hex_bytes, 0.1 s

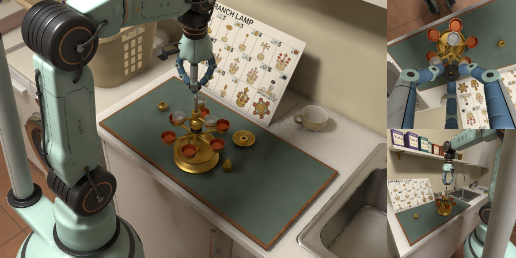R 3 709 919, 0 100 0, 6 0 100, 29, tips 0 -23 147, 19 11 146, -20 12 147. Base. Camera 1014, 0 69 72, 100 0 0

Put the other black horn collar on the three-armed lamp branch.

7F7804846800800800E63800800800800800800800800800800800800
